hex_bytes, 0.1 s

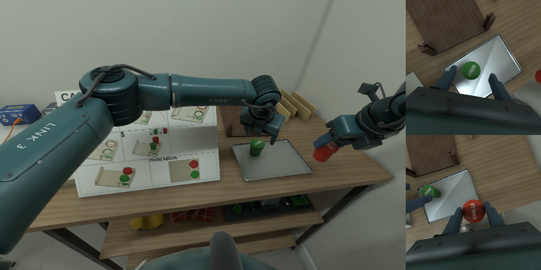R 352 306 326, 0 90 44, 100 0 1, 50. L 191 346 407, 27 90 35, 80 -1 -60, 74. Base. Head 6 40. Camera 444, 0 64 77, 100 0 0

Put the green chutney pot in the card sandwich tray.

8008008008008008009447F57FB864800800800545800800800800800
